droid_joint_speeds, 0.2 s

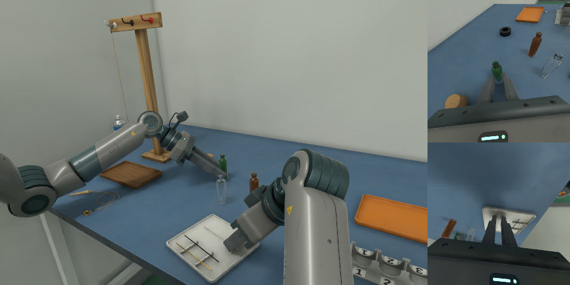R joints 21 22 -18 110 -117 96 133, 537 -104 21, 6 63 -78, -100 9 0, 14. L joints 30 15 -16 86 -128 69 -36, 751 115 22, 49 -60 -63, -78 -63 0, 24. Torso joints 724. Camera 185 -402 418, 68 64 -36, 67 -74 -7

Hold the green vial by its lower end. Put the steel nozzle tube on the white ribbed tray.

[0.01, 0.00, 0.01, 0.02, 0.01, 0.02, 0.02, 0.89, 0.00, 0.00, 0.00, 0.00, 0.00, 0.00, 0.00, 0.66, 0.000]
